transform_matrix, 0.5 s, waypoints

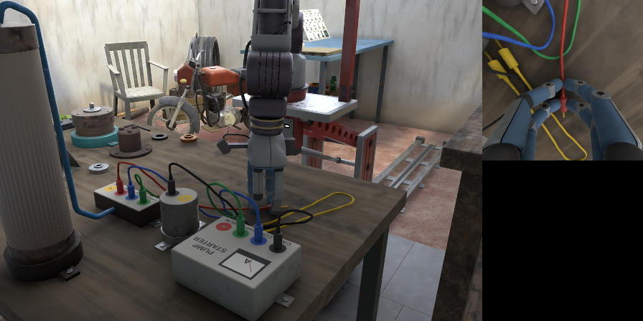R 820 304 15, 3 -2 -100, -71 -70 0, 0, tips 19 -7 147, 18 9 147, -18 12 146, -18 -11 146. Camera 1405 703 395, -73 -57 -38, -61 80 -1
matrix: 0.702 -0.712 0.026 0.820 -0.712 -0.702 -0.021 0.304 0.033 -0.004 -0.999 0.015; gripper: 0.000; thumb: 0.019 -0.007 0.147; index: 0.018 0.009 0.147; middle: -0.018 0.012 0.146; ring: -0.018 -0.011 0.146

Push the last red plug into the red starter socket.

matrix: 0.714 -0.699 0.044 0.820 -0.699 -0.715 -0.009 0.305 0.038 -0.024 -0.999 0.032; thumb: 0.019 0.011 0.138; index: 0.018 -0.018 0.133; middle: -0.018 -0.010 0.136; ring: -0.018 0.011 0.135
